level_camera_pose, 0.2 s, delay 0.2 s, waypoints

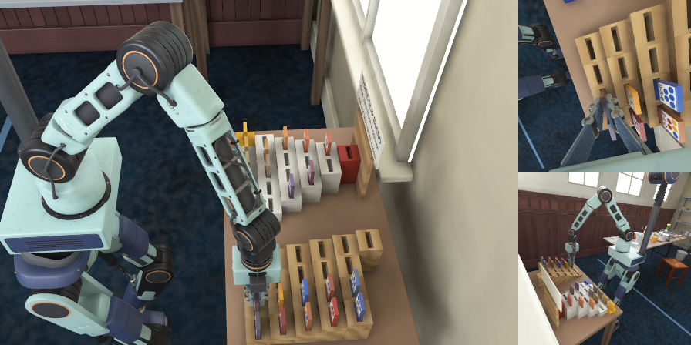R -2 1091 528, 0 100 0, 100 0 6, 8. Base. Camera 1153, 0 78 63, 100 0 0
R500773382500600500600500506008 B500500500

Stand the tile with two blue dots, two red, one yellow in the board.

R500771382500600500600500506001 B500501499
